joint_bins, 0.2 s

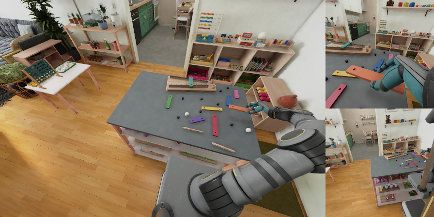R joints 52 45 14 75 50 59 -48, 544 -220 125, 8 65 -75, 99 -13 0, 15, tips 13 19 104, 13 55 105, 6 38 54. Torso joints 515. Base. Head 15 52. Camera 12 175 661, 59 16 -79, 26 -97 0

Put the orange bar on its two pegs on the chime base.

128 128 128 128 128 128 128 1 128 128 128 128 128 128 128 128 128 128 129 144 128 128 128
